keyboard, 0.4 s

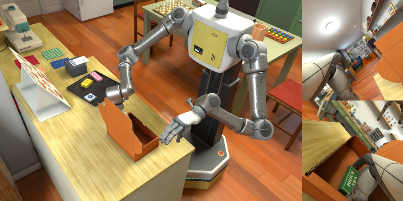R -103 1076 913, -15 98 -15, 67 -1 -75, 82, tips 11 1 134, 26 99 136, 7 99 135, -12 47 60. L 113 854 712, -46 79 -41, 59 62 52, 104, tips 9 10 133, 24 -110 136, 7 -112 135, -11 -113 131. Camera 1096, 3 67 74, 100 -4 0

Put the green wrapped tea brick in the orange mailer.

R> z9 thumb -1 -6 0 index 0 6 0 middle 0 7 0
